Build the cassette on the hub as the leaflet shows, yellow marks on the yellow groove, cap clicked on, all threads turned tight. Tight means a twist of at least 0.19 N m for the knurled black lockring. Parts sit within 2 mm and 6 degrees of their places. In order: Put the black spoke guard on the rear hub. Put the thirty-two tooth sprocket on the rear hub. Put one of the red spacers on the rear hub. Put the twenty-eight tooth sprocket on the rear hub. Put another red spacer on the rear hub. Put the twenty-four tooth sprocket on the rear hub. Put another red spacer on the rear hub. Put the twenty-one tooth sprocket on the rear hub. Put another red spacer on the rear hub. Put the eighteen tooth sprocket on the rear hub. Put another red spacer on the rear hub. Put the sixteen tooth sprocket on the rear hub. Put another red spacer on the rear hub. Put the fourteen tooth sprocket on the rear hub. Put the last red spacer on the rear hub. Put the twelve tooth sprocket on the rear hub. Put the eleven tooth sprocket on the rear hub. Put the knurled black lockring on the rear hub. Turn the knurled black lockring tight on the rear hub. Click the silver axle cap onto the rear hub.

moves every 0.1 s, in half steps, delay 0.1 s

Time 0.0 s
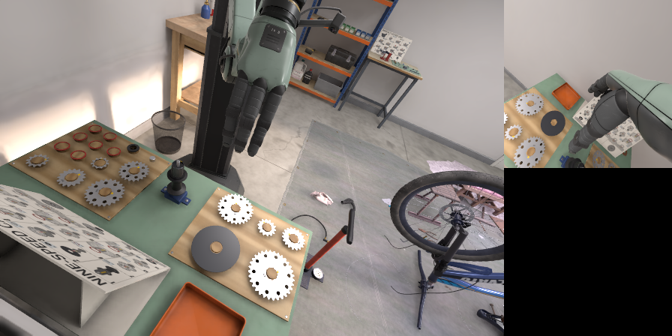C543 R519558341500600500480500402115t519487648i527625649m505626650r484626645e510566425

hold
B500500503
B502500509
B504500519
B505500529
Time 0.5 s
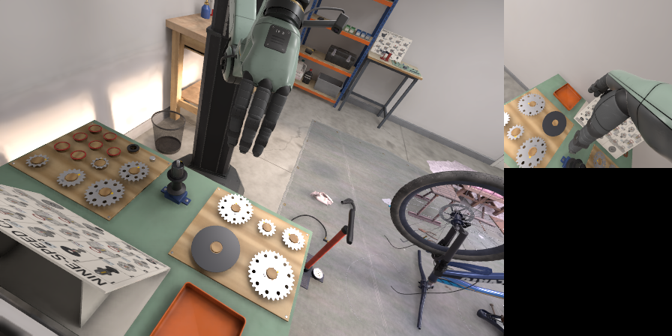C543 R522557341500600500482500402115t519487648i527625649m505626650r484626645e511566425

R504502499 B507500537
B509500544
B510500551
B510501557
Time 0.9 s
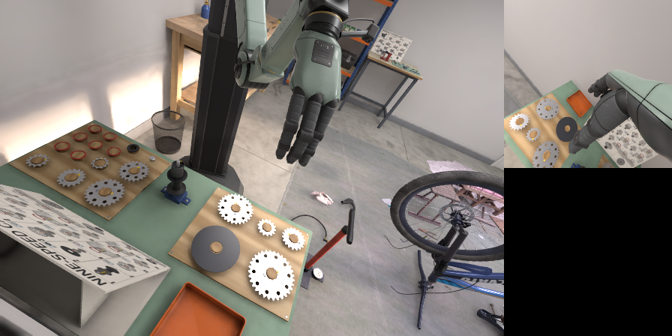C543 R547558342500600500496500400115t519487648i527625649m505626650r484626645e524566424

B511501560
R502498501 B512501562
B512501563
R502500501 B512501563
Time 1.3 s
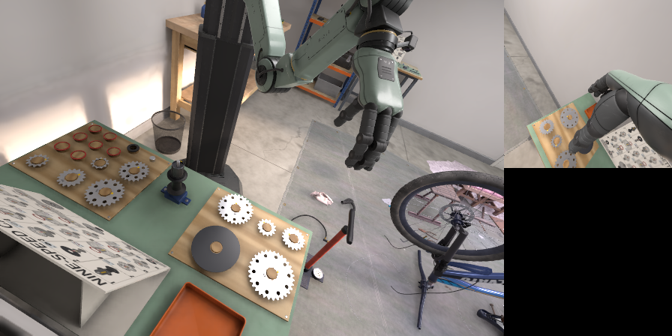C543 R575558348500600500513500401115t519487648i527625649m505626650r484626645e537566425

B511501561
B511501558
B510501553
R498500499 B509501547
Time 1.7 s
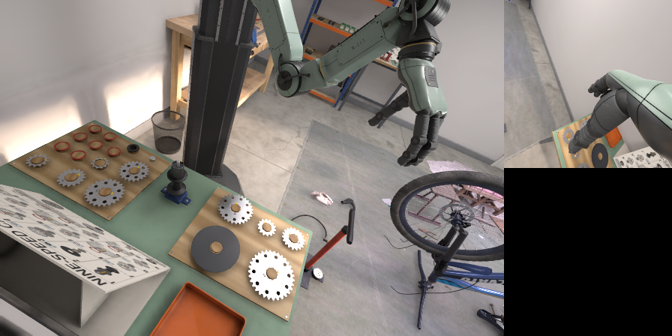C543 R605558360500600500531500405115t519487648i527625649m505626650r484626645e554566428

B508501541
B506500533
R498500499 B504500524
R496498499 B503500515
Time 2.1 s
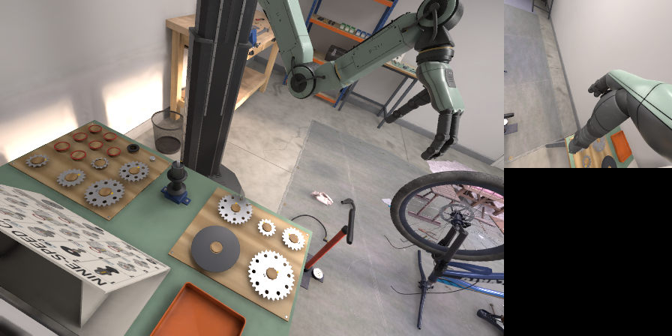C543 R623558370500600500542500409115t519487648i527625649m505626650r484626645e565566433

hold
hold
R498500499
hold
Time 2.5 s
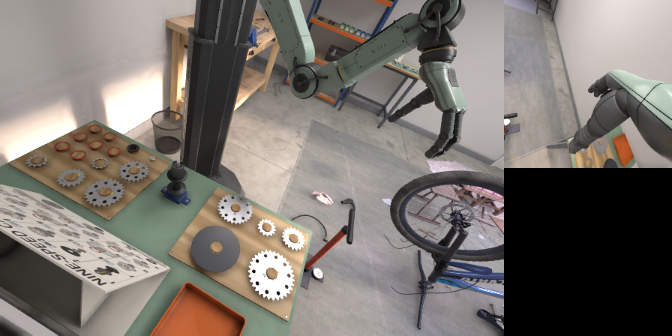C543 R625558372500600500544500410115t519487648i527625649m505626650r484626645e567566433

R500500500
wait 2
Rm500499500
Ri498500500m500482499r500490501
Ri495500500m500452485r500456495
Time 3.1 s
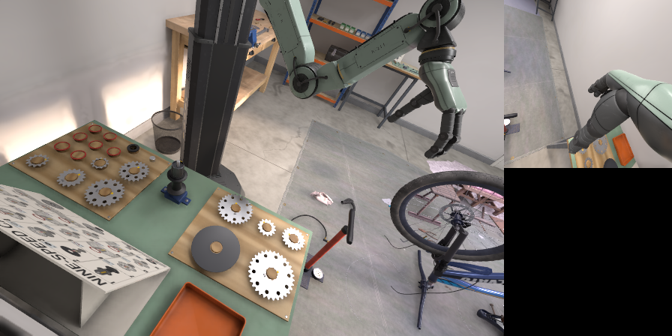C543 R625558371500600500544500410115t519487648i527625649m505625650r484626645e567566433

Ri493500499m502435458r502427464
Rm503448444r503437441
Rm503475457r503468446
Rr501493471
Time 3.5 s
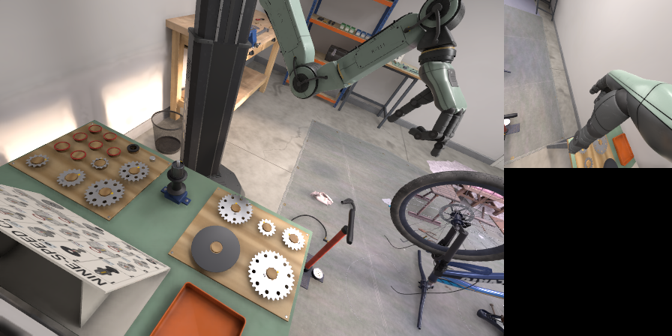C543 R625558372500600500544500410084t519487647i520625648m507555602r486550600e567566433

Rm500499494r500498491
Rr500501494
hold
hold
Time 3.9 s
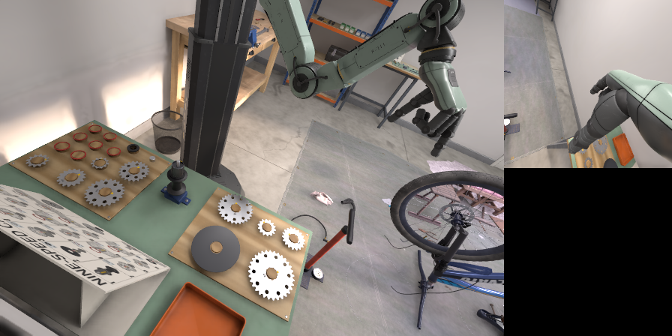C543 R625558372500600500544500410083t520487647i520625648m508552590r486548581e567566433

hold
hold
R474520491499508496500t500502501i500496502
R446540479500516494500t500504501
R427552471500520492500
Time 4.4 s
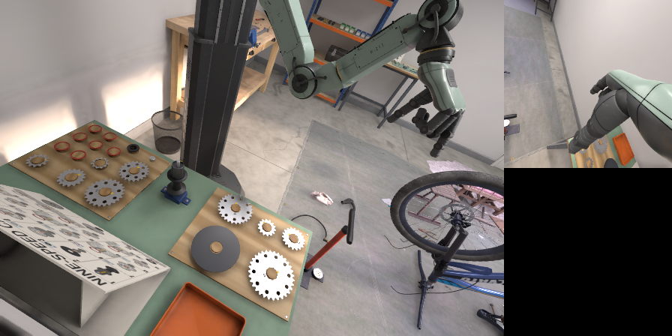C543 R621561370502600500540499408081t520488648i520623649m508552590r486549580e562570434

R420556467498522491500
R420558467498522491500
R421558470499522489500
R421560470499522489500
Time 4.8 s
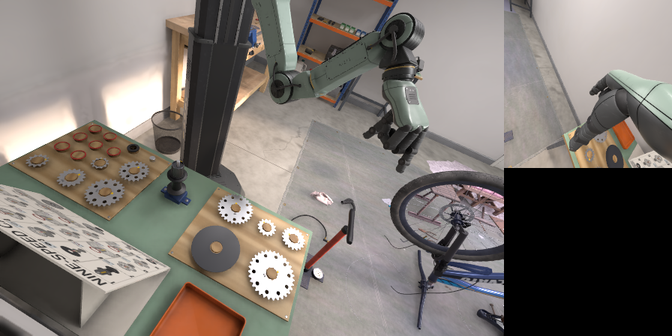C543 R604573363509600498524496403077t520491648i520621650m508552590r486549580e547581438

R421560470498524491500
R420558467498524491500
R420558467498522491500
R419558469498522491500
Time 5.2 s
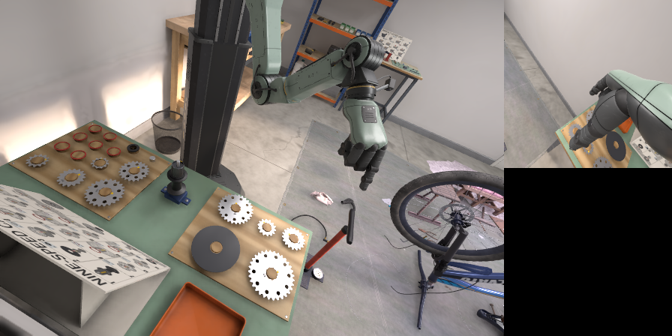C543 R587586356516599496506494400077t520491649i520621650m508552590r486549580e535588444

R421558470498524491500
R421560470498524491500
R421560470498522491500
R421558470498522491500
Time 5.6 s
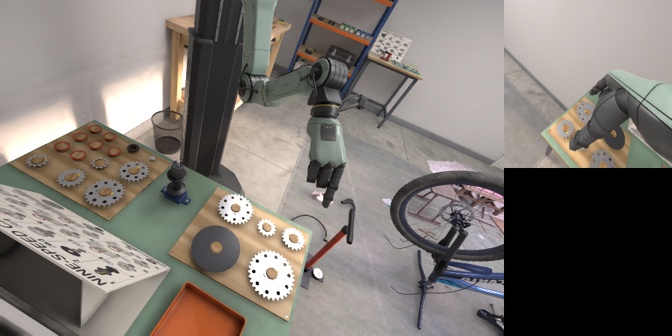C543 R569599348523597492489494401077t519491648i520621650m508552590r486549580e525593451

R421558470498524491500
R421560470496524491500
R422560468496524491500
R421558470498524491500
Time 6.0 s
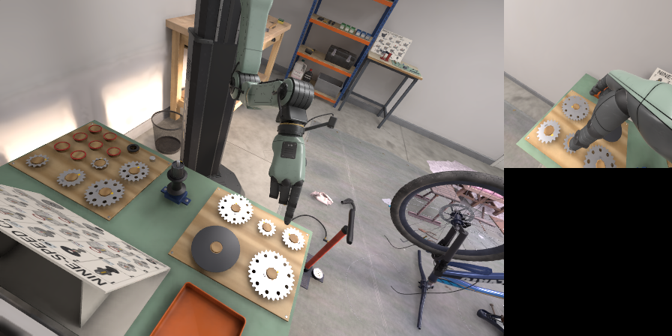C543 R552612341528595486471495404077t519491648i520621650m508552590r486549580e518595456

R421558470498524491500
R423560470498522491500
R423558470498522493500
R422558468496524493500
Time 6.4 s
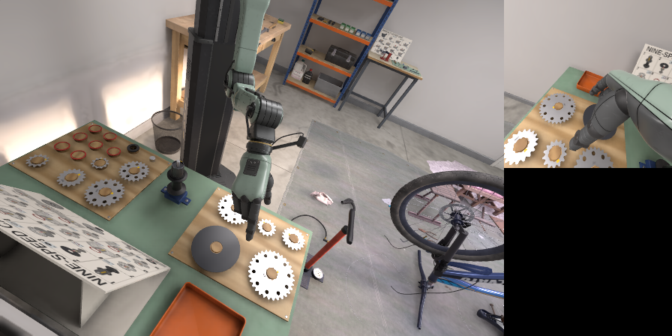C543 R535626334533593481455498411077t519491648i520621650m508552590r486549580e514595457

R424558468496524491500
R435560474498520493500
R450560480499516496500
R472554488
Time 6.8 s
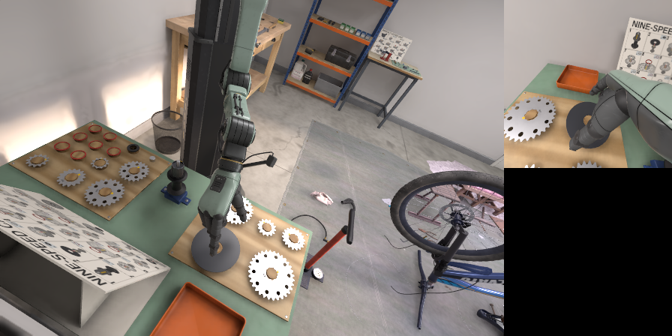C543 R519639328535590475441500419077t519491648i520621650m508552590r486549580e512595455

R491542495
R501522498499502502500
hold
R502500501
